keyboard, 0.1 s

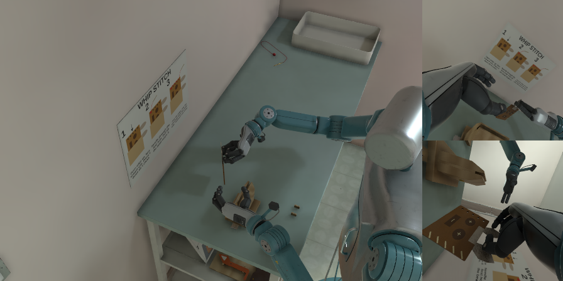R 29 1174 1037, -90 41 -15, 6 -24 -97, 9, tips 18 29 107, 18 63 109, 6 44 65. L 61 1123 851, -4 17 98, 100 0 4, 58, tips 15 -10 124, 21 -83 125, 4 -84 125. Base. Camera 1339, 0 72 69, 100 0 0

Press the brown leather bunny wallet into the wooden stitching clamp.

R> d4 r14 s5 k4 x9 L> d1 f2 w13
